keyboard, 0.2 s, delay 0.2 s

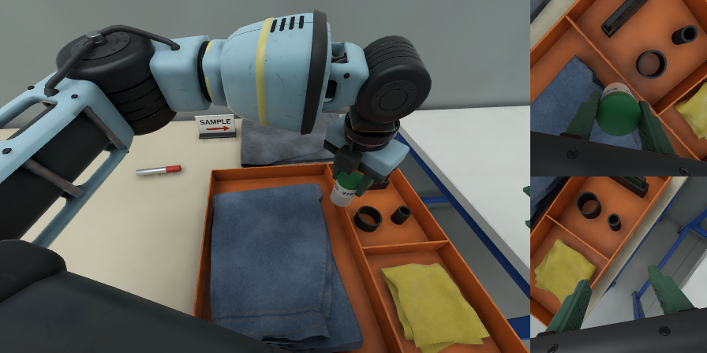R 427 272 180, -33 91 26, 61 0 79, 70. L 165 308 264, 13 99 12, 63 1 -77, 44. Base. Head 16 48. Camera 456, 0 74 67, 100 0 0

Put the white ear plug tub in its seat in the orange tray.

L> d25 f19 s2 e1 x6
